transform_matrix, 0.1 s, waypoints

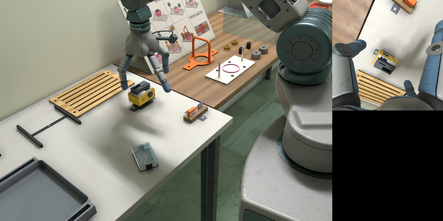R 603 -160 115, 0 0 -100, 40 92 0, 135, tips 0 -76 158, 124 0 138, 0 77 158, -124 0 138. Base. Camera 41 560 648, 45 -66 -60, -85 -53 -6
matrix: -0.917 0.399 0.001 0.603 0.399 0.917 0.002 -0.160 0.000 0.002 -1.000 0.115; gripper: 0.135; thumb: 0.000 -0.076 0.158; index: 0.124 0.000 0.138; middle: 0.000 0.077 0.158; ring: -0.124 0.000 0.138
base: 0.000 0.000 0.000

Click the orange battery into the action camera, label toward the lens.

matrix: -0.478 0.878 0.000 0.522 0.878 0.478 0.003 -0.162 0.003 0.001 -1.000 0.119; gripper: 0.102; thumb: 0.000 -0.059 0.158; middle: 0.000 0.060 0.158; ring: -0.123 0.000 0.139
base: 0.001 0.000 0.000
